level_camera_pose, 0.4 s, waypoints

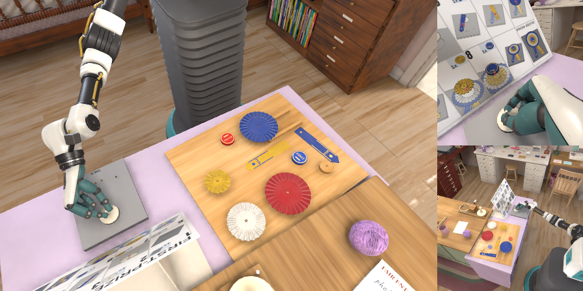R -305 650 229, 69 66 -30, -41 1 -91, 0, tips 15 38 124, 16 55 126, 6 44 69, -10 41 61, -21 40 56. Base. Camera 693, -2 84 55, 100 2 0
R424663307569566470459501409000t500500500i500500500m500500500r500500500l500500500 B500500500

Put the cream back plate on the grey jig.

R424664307569566470459501409000t500504499i500497499
